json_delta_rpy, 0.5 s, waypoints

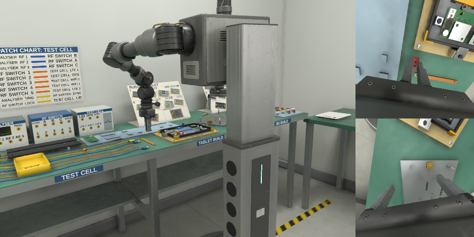R 467 -299 116, 0 0 -100, 76 65 0, 110. L 506 182 45, 0 0 -100, -100 -6 0, 13. Base. Camera -915 798 434, 85 -49 -21, -50 -86 -4

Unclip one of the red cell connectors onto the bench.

{"right": {"position": {"x": 0.3, "y": -0.5, "z": -0.3}, "rotation": {"roll": 0.1, "pitch": -0.1, "yaw": -0.3}}, "left": {"position": {"x": 2.4, "y": 3.6, "z": -32.7}, "rotation": {"roll": 0.0, "pitch": -0.3, "yaw": 0.0}, "grip": 0.00}}
